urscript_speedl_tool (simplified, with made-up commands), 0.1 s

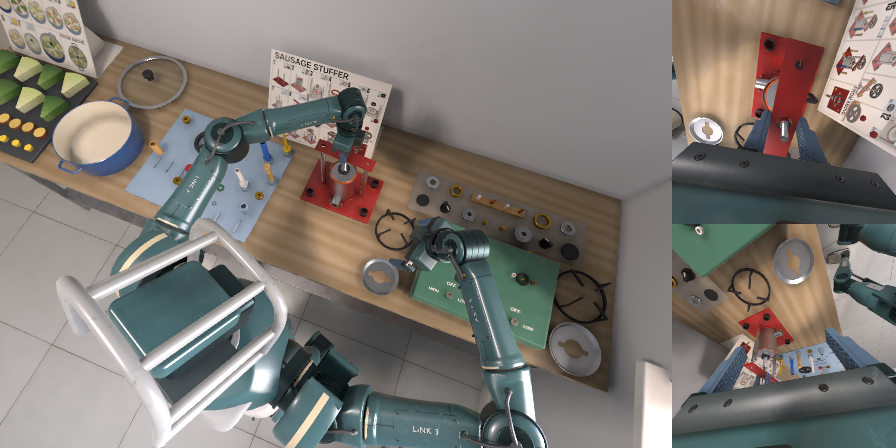R 189 755 241, -27 91 32, -61 10 -79, 110. L 43 835 542, -2 100 0, 38 1 93, 36. Base. Camera 1081, 2 93 36, 100 -2 0

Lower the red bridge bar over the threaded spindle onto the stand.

right: speedl(in_tool([0.000, 0.000, 0.000, 0.00, 0.00, 0.00]), a=5)
right: rq_move(0)
left: speedl(in_tool([0.000, 0.000, -0.021, 0.00, 0.00, 0.00]), a=5)
left: rq_move(255)
set_base([0.000, 0.000, 0.00])
